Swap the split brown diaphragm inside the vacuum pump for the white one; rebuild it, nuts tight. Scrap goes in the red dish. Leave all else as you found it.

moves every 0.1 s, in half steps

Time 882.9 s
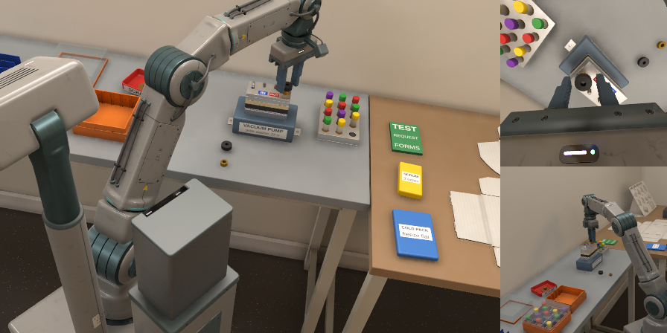C545 R541695524500600500424500435039e480650463

R498468498
R493462495
R482470480500502500491
R463488462498504500500
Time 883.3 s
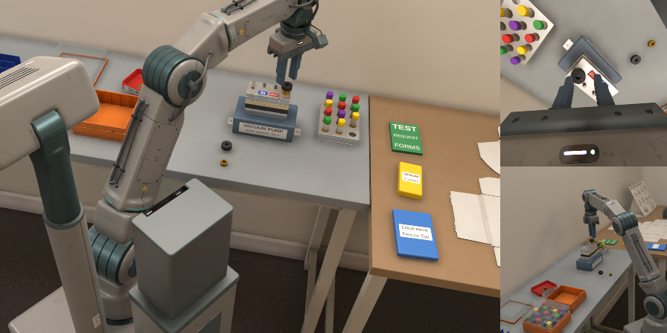C545 R539689521500600500423500436030e479649462

R445510444498506498500
R432532429498508498500
R425548422498510498500
R425560422498510498500
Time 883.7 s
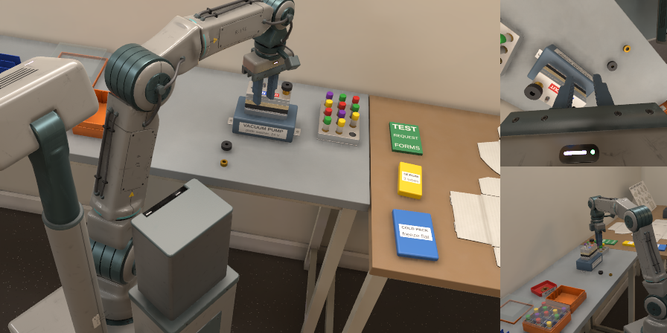C545 R524697507501600499420500441030e466639446

R427568426498510500500
R429572428498512500500
R436574433498512498500
R445576444498508498500
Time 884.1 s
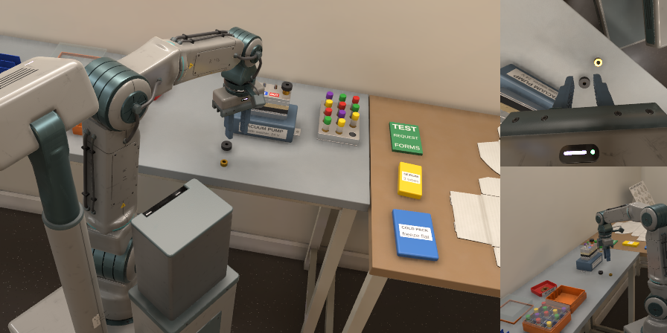C545 R510712492502600498415501447030e458635427

R461568460498506500500
R477552476
R489532489
hold
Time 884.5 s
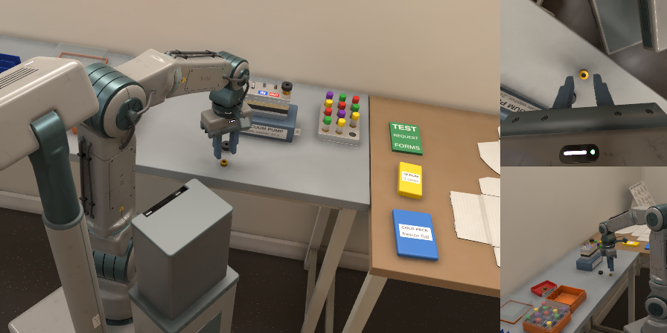C545 R505722488502600497414500449030e456634422

hold
hold
hold
R500520502
R500538502
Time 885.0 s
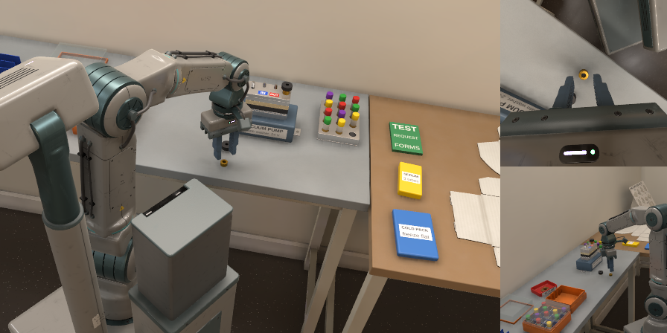C545 R505722488502600497414500449030e457634423

R500540502
R500530500
R500518500
hold
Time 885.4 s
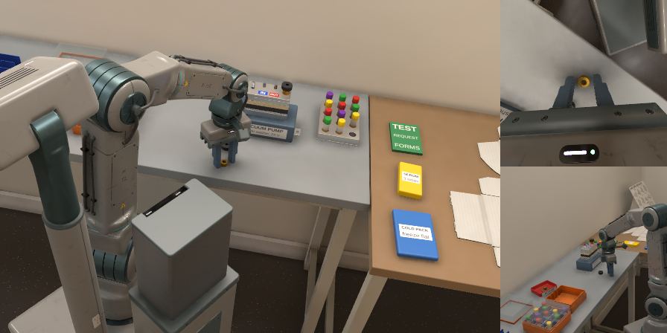C545 R505730488502600497414500449030e457635426

hold
R500498500500500500482
hold
hold
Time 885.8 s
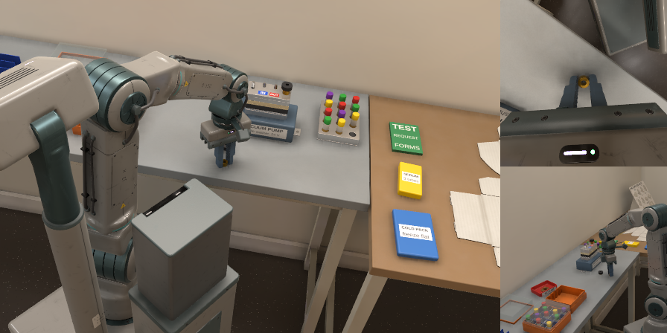C545 R505730488502600497414500449017e457635426

hold
hold
R500500500500500500493
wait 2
R500484500
R500466502500498500500
R503444510500486500500
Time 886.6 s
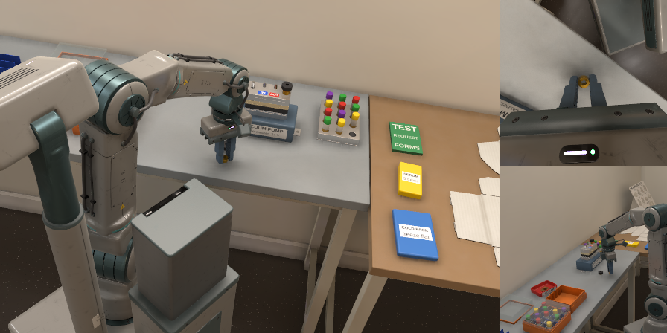C545 R505726488502600497415500448017e457634425

R509428525500474500500
R518412548500458500500
R526406571500446502500
R532410587500438502500
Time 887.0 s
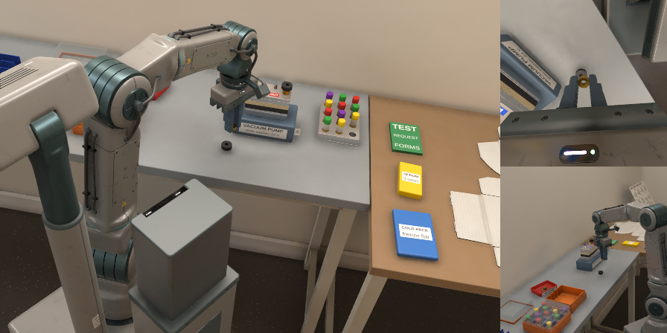C545 R510707500502600498436500423017e458635429

R535418597500434500500e527516581
R538428600500436500500
R540440600500444500500
R532462587500456500500
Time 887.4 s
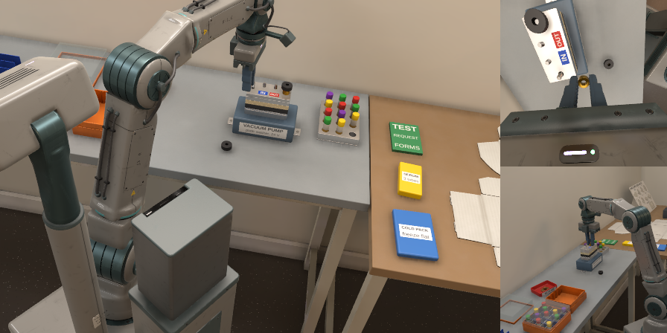C545 R517693518503600499471500404017e465639447

R526484568500470500500
R516506538500484500500
R508520517500494500500
R500516504
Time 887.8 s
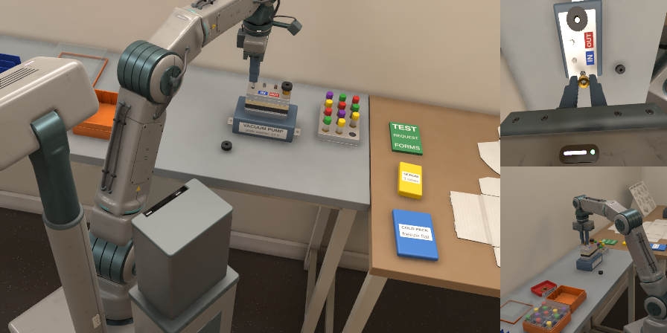C545 R520693527504600499485500401017e469644456

hold
R500502500
hold
hold
R500504500
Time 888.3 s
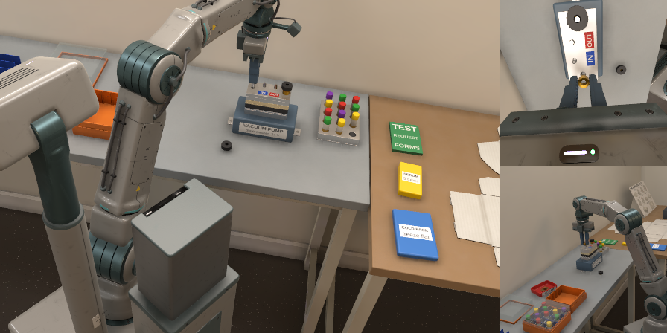C545 R520694527504600499485500401017e469644456

R500508500
R500512500
R500512500
R500512500
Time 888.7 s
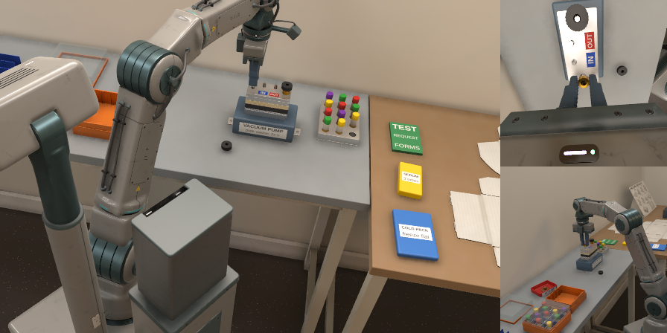C545 R520696527504600499485500401017e469644456

R500510500
R500510500
R500512500
R500512500
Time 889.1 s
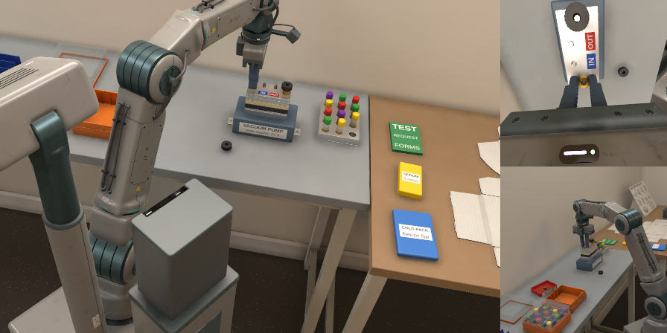C545 R520698528504600499485500401017e468644456

R500512500
R500510500
R500512500
R500500500500500500500
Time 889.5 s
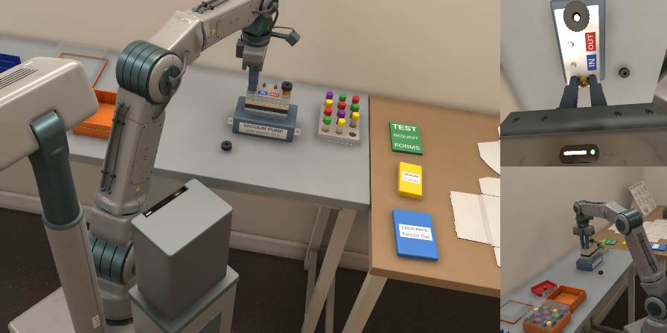C545 R520700528504600500485500401017e468643456

hold
hold
hold
hold
R500500500500500500504
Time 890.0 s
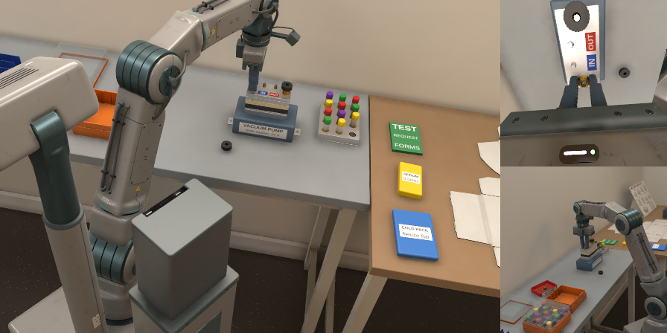C545 R520700528504600500485500401017e468643456

R500500500500500500511
hold
hold
R500490500
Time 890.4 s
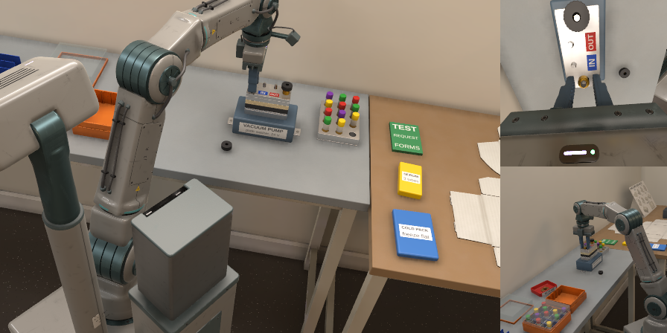C545 R520700528504600500485500401028e468643456

R500476498500498500500
R497460492500486500500
R492450485498470502513
R480456468498450502500
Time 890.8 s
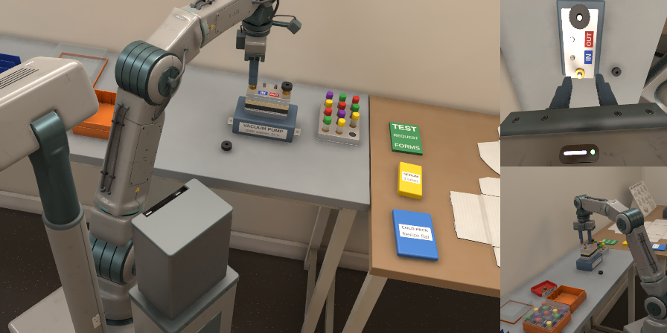C545 R519691525503600500500500400041e468643455

R470474447498430502500
R464498434498416502500
R464520436496410502500
R470540445496408502500
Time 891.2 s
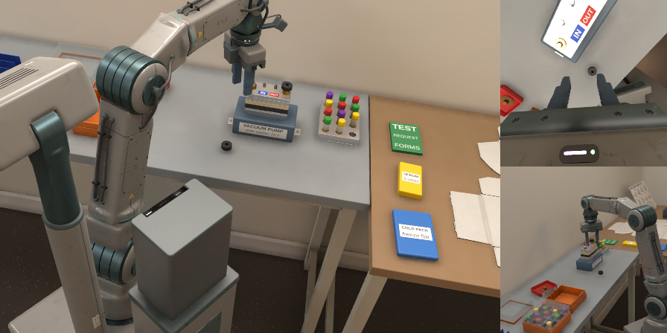C545 R512692512502600500558498419041e463638441

R472550453498406502500
R479560460498406504500
R482568468498408504500
R485576478498410502500
